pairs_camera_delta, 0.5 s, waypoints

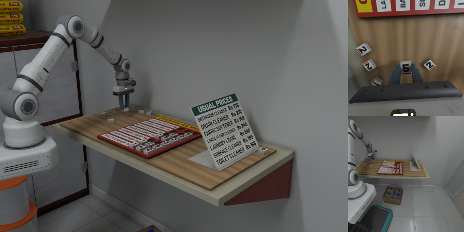R -263 -48 1967, 2 95 32, -65 25 -71, 27. Base. Camera 1501, -1 -95 -31

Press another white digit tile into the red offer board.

position x=+118 y=+14 z=-114 rotation rx=-0.6 ry=-32.8 rz=-10.6 grip=-9 | base forward=+0 left=+0 turn_left=+0.0
